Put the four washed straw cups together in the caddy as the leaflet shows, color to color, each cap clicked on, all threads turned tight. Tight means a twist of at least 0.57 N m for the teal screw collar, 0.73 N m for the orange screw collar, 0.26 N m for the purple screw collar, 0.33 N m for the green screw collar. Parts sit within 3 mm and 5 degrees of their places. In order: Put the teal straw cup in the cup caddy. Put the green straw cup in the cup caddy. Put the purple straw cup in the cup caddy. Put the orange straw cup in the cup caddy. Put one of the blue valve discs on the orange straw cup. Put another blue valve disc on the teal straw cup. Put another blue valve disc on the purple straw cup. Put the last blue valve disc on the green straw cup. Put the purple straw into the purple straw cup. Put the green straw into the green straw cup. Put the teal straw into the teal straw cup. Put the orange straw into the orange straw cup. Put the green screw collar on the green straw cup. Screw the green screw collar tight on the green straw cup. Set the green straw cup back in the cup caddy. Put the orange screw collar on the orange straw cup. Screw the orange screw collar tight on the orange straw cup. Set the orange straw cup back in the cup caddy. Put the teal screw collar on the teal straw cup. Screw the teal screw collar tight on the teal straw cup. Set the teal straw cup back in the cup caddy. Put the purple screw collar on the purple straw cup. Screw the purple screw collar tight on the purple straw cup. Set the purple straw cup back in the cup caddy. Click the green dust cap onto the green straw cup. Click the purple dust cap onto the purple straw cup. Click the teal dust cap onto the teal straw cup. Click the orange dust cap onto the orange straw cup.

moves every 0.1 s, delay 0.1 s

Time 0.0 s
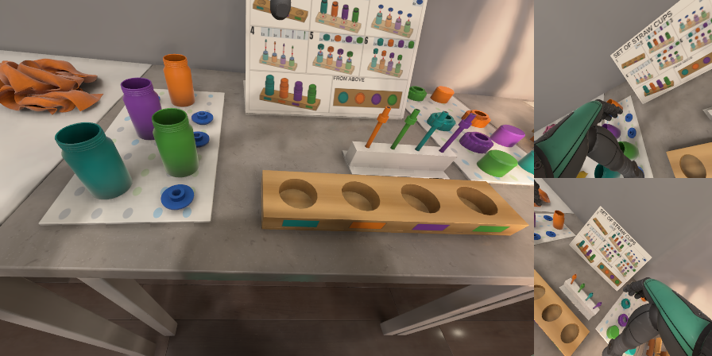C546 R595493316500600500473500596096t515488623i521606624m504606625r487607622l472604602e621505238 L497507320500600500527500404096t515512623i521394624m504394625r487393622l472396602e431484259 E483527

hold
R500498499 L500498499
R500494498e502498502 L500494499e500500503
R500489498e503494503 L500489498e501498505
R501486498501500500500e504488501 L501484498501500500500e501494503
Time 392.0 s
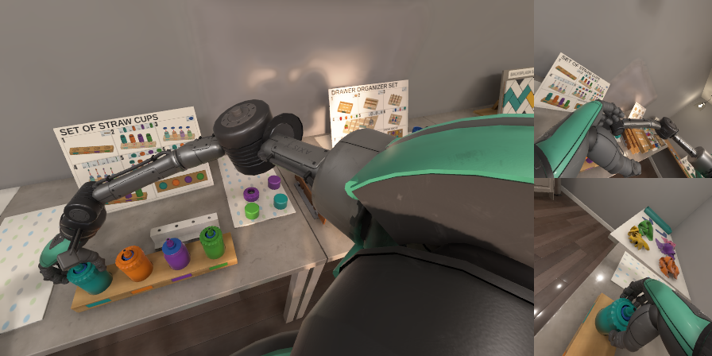C543 R393627310501600500405501469065t515508624i521587625m504588625r487584621l472587609e492550330 L390557289599504513513499401082t515502625i521405625m504405625r488404622l473404606e392570190 E456542

Rt500498500
Rl500501500
Rl500502500
hold
hold
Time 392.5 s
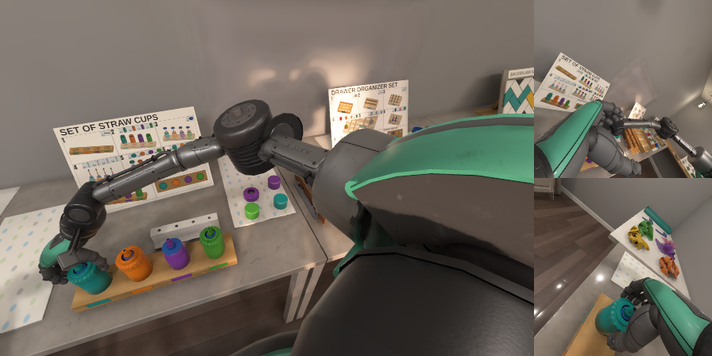C543 R393628310501600500405501469067t515506624i521587625m504588625r487588621l472589609e492550330 L390557289599504513513499401082t515502625i521405625m504405625r488404622l473404606e392570190 E456542

R500493501e500492502
R500484501
R500473500
R501465501t500498500i500503500m500502500r500502500l500504499
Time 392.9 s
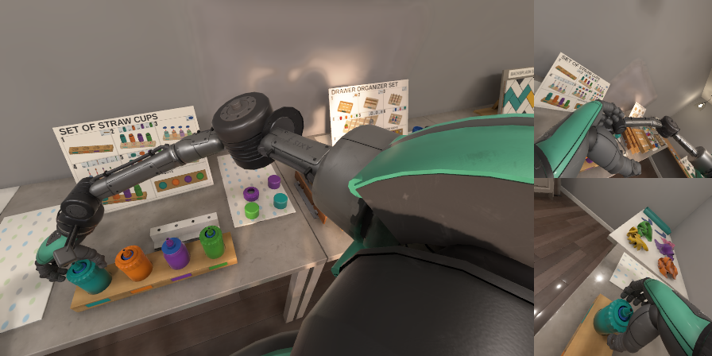C543 R393622310501600500405501469067t515506624i521587625m504588625r487588621l473589609e493544332 L390557289599504513513499401082t515502625i521405625m504405625r488404622l473404606e392570190 E456542

R509464507t500495500i500505500m500505500r500505500l500506498
R518468515t500496500m500504500
R528480525e530485518
R537492533
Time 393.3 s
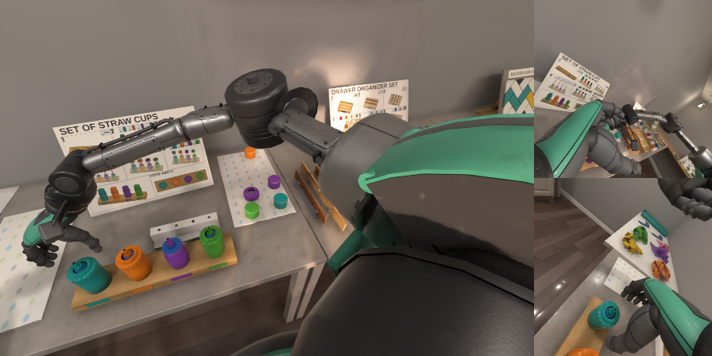C543 R398608315501600500405501469075t515502624i522592625m504592625r487593621l473594607e502537338 L390557289599504513513499401082t515502625i521405625m504405625r488404622l473404606e392570190 E456542

R541501537500500500500
R542507537
R541509536e540504512
R541510535e539505508
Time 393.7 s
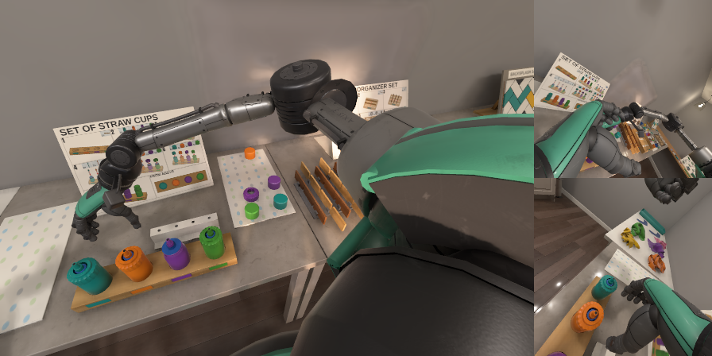C543 R415609330501600501405501470075t515502624i521592625m504592625r487593621l473594607e520538345 L390557289599504513513499401082t515502625i521405625m504405625r488404622l473404606e392570190 E456542

R540512535e537507506
R540512536e535506503
R541516535e533510501
R539512536e532507499
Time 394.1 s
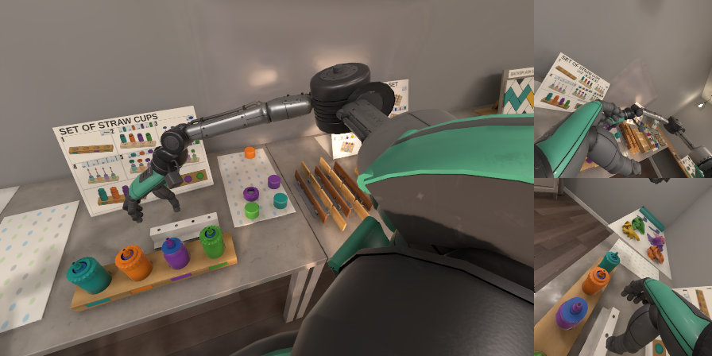C543 R431614344501600500405501469075t515502624i521592625m504592625r487593621l473594607e533541347 L390557289599504513513499401082t515502625i521405625m504405625r488404622l473404606e392570190 E456542

R541516535e528508498
R540515535e526508497
R539515535e523507496
R539517534e519507496
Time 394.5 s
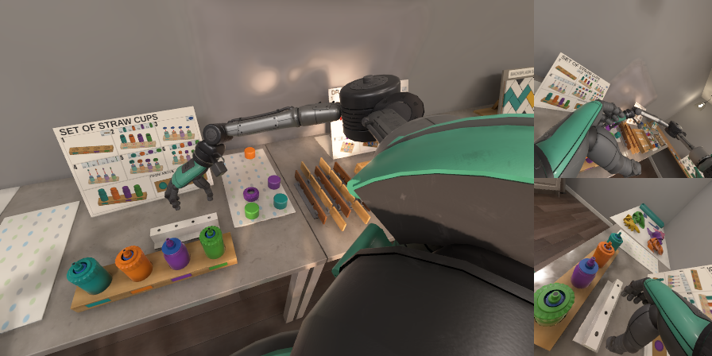C543 R449620359501600500405501469075t515502624i521592625m504592625r487593621l473594607e546544346 L390557289599504513513499401082t515502625i521405625m504405625r488404622l473404606e392570190 E456542

R540517534e516506496
R540517535500500500500e513507496
R539517535e508508497
R538518533e505509497
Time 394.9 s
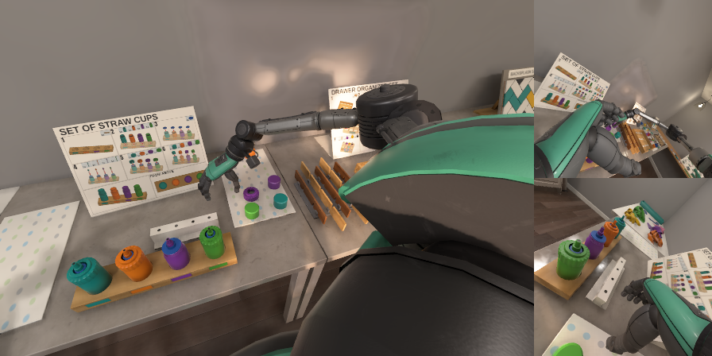C543 R466628374500600500405500469075t515502624i521592625m504592625r487593621l473594607e553547344 L390557289599504513513499401082t515502625i521405625m504405625r488404622l473404606e392570190 E456542

R535516530e501508498
R530514526
R522510520
R515507513
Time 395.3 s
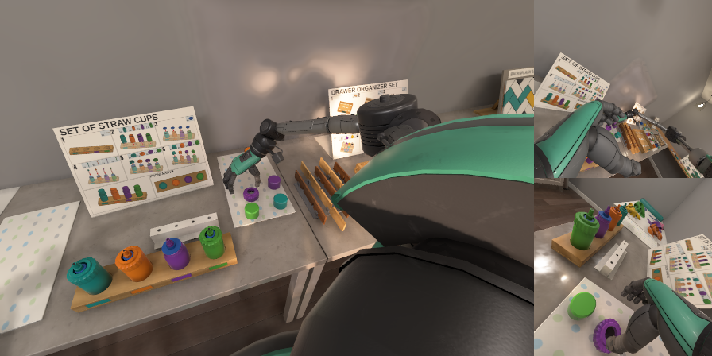C543 R483636389500600500405500469075t515502624i521592625m504592625r487593621l473594607e553552343 L390557289599504513513499401082t515502625i521405625m504405625r488404622l473404606e392570190 E456542

R507503506
hold
R500500500500500500500
hold
